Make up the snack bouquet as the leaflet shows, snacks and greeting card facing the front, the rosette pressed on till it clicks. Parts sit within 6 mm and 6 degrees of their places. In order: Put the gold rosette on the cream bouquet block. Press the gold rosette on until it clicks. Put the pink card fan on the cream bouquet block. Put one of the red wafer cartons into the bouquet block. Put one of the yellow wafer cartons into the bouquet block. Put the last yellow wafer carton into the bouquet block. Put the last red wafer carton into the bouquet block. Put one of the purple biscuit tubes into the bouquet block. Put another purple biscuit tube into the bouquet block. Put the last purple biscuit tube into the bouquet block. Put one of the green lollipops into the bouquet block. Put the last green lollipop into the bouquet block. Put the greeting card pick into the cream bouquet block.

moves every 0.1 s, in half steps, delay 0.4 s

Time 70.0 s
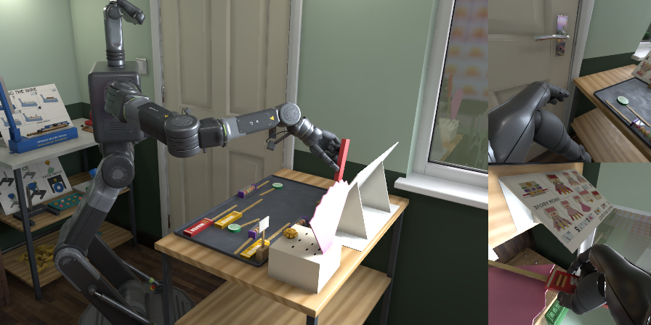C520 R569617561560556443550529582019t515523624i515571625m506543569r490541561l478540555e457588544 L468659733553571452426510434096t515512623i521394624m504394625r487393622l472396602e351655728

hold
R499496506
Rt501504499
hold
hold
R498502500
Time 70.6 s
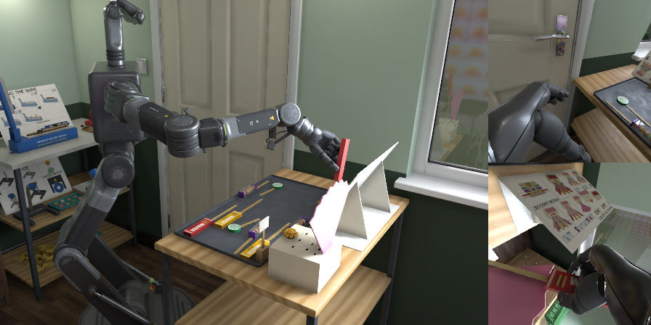C520 R569616562560556443550529582019t515523624i515571625m506543569r490541561l478540555e457588544 L468659733553571452426510434096t515512623i521394624m504394625r487393622l472396602e351655728

R496504499498500500500
R494506499
R496504501
hold
R500498502
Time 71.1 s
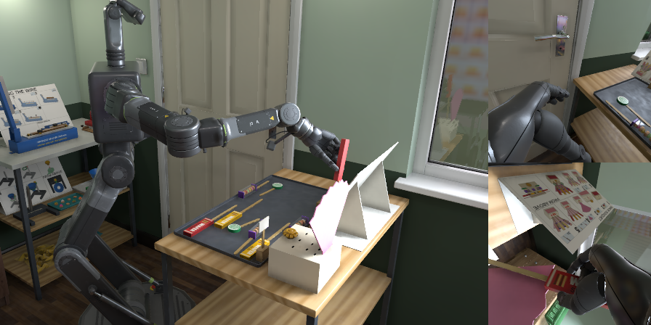C520 R569617562560556443550529582019t516523624i515571625m506543569r490541561l478540555e457588544 L468659733553571452426510434096t515512623i521394624m504394625r487393622l472396602e351655728

hold
hold
R500498502498502500500
hold
R499498504498500500500
R500500502
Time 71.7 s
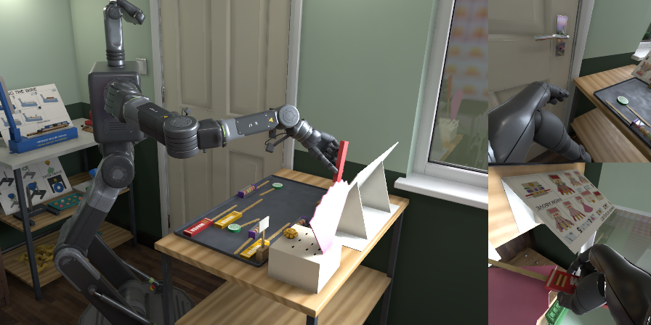C520 R568618561560555443550529581019t516523624i515571625m506543569r490541561l478540555e456589544 L468659733553571452426510434096t515512623i521394624m504394625r487393622l472396602e351655728

R500500502498500500500
R500502500
R500502500
R500502500
R500502500
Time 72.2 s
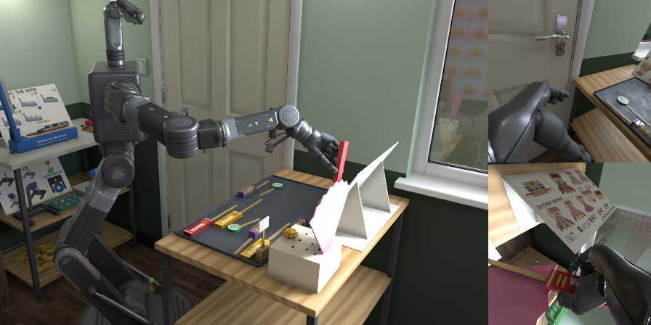C520 R568618561560555442551530581019t516523624i515571625m506543569r490541561l478540555e456589544 L468659733553571452426510434096t515512623i521394624m504394625r487393622l472396602e351655728

R500502500
R498504501
R496506501
hold
hold
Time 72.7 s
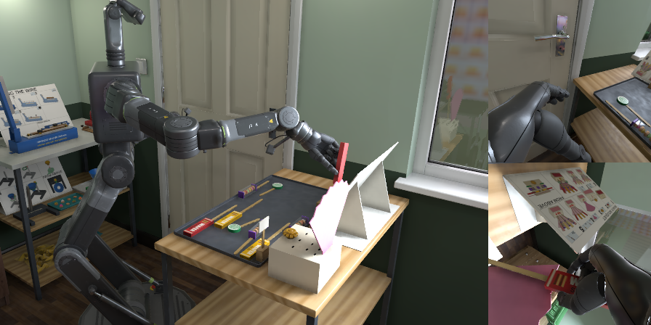C520 R568619561560554441551530581019t516523624i515571625m506543569r490541561l478540555e456589544 L468659733553571452426510434096t515512623i521394624m504394625r487393622l472396602e351655728

hold
R498504501
R496512499
R495524495
R494532492
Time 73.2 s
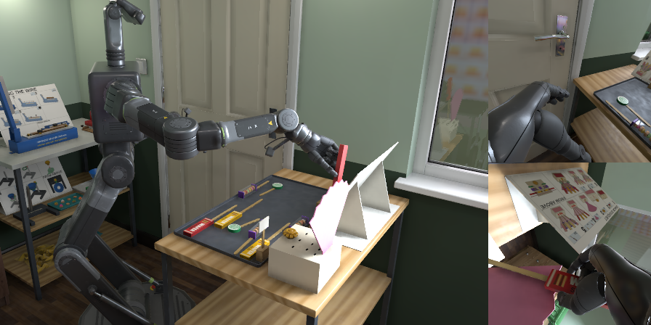C520 R568621560560554441551530581019t516523624i515571625m506543569r490541561l478540555e456590543 L468659733553571452426510434096t515512623i521394624m504394625r487393622l472396602e351655728

R492536490
R494532492
R495524497
R498512500t500503500i501497500
R498504501t500501500i500499500
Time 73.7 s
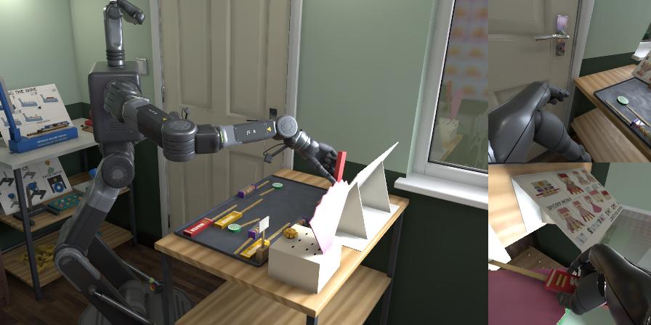C520 R567627559560554441551530580019t516523624i515571625m506543569r490541561l478540555e455591543 L468659733552571452426510434096t515512623i521394624m504394625r487393622l472396602e351655728

Rt500499500i500501500
Rt500499500i500501500
Rt500498500i500502500
Rt500497500i500502500
Rt500495500i500504500m500500501r500500501l500500501
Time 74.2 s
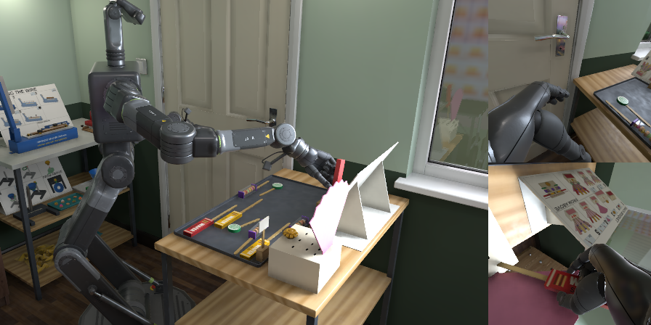C520 R566631557560554441551530580020t516523624i515571626m506543569r490541561l478540555e453592542 L468659733553571452426510434096t515512623i521394624m504394625r487393622l472396602e351655728

Rm500500503r500500502l500500502
Rm500500504r500499503
Rm500500504r500499503l500500502
Rr500500502
Rr500500502
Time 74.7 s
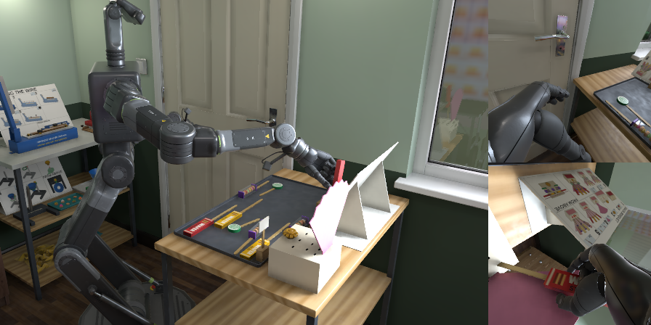C520 R566631557560554441551530580026t516518624i515575626m506543569r490541562l478540556e453592542 L468659733553571452426510434096t515512623i521394624m504394625r487393622l472396602e351655728

Rl500499501
Rl501499501
hold
Rm500500501
R497496505
R491490510
R480484520502500499500
R472480528504502499500
R466488537508506500500t500497500i500503500
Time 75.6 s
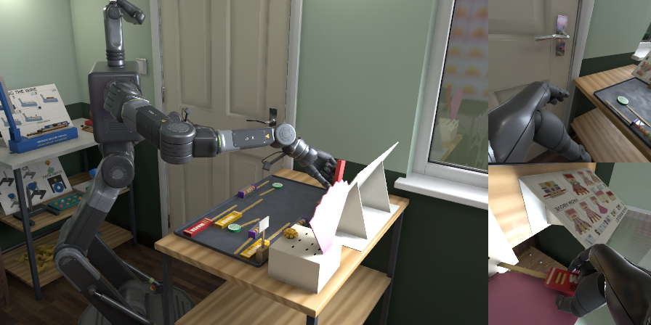C520 R566631558560554441551530581028t516517624i515577626m506543574r490540566l479539559e453592542 L468659733553571452426510434096t515512623i521394624m504394625r487393622l472396602e351655728

R466500543516510500500
R466518543525516500500e488500491
R471534540529520499500
R473540541533520498500
R473544541535520499500
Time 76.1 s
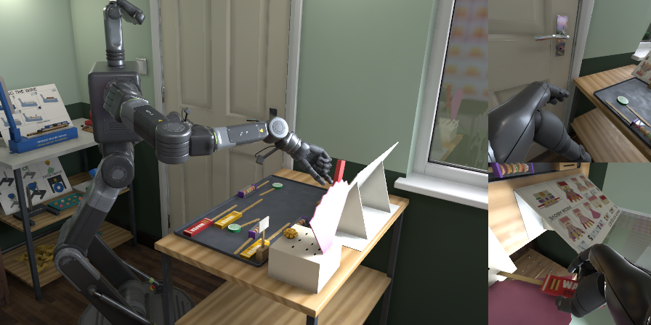C520 R560629564559557443553526581030t516516624i515578626m506543574r490540566l479539559e451592540 L468659733553571452426510434096t515512623i521394624m504394625r487393622l472396602e351655728

R472542538535522501500
R471544540535522501500
R469540540535522501500
R467540539535522501500
R465538539534522503500
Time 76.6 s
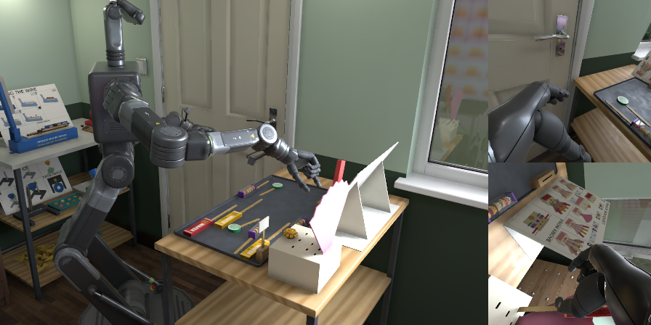C520 R552638574551571451567504574032t515514624i515579626m506543574r490540566l479539559e448594538 L468659733553571452426510434096t515512623i521394624m504394625r487393622l472396602e351655728

R463540538534522503500
R464536536534524503500
R462536536534524503500
R460532535532524502500
R459530533532524502500
